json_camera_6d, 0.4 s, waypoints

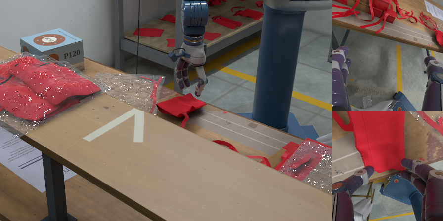R 76 -71 1684, -2 87 49, -57 -41 71, 46, tips 0 -32 145, 12 31 147, -12 31 146. L 581 -98 1581, -67 73 -15, -72 -59 35, 126, tips 0 75 145, 12 -74 147, -12 -74 147. Camera 1598, 2 -87 -49
{"right": {"position": [0.076, -0.071, 1.684], "rotation": [-0.819, 0.270, -0.505, -0.573, -0.414, 0.707], "gripper": 0.046, "thumb": [0.000, -0.032, 0.145], "index": [0.012, 0.031, 0.147], "middle": [-0.012, 0.031, 0.146]}, "left": {"position": [0.581, -0.098, 1.581], "rotation": [-0.170, -0.342, -0.924, -0.724, -0.593, 0.353], "gripper": 0.126, "thumb": [0.000, 0.075, 0.145], "index": [0.012, -0.074, 0.147], "middle": [-0.012, -0.074, 0.147]}}

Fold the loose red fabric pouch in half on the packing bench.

{"right": {"position": [0.062, -0.047, 1.678], "rotation": [-0.819, 0.269, -0.507, -0.574, -0.411, 0.708], "gripper": 0.050, "thumb": [0.000, -0.035, 0.145], "index": [0.012, 0.033, 0.146], "middle": [-0.012, 0.033, 0.146]}, "left": {"position": [0.581, -0.098, 1.581], "rotation": [-0.170, -0.343, -0.924, -0.723, -0.593, 0.353], "gripper": 0.126, "thumb": [0.000, 0.075, 0.145], "index": [0.012, -0.074, 0.147], "middle": [-0.012, -0.074, 0.147]}}
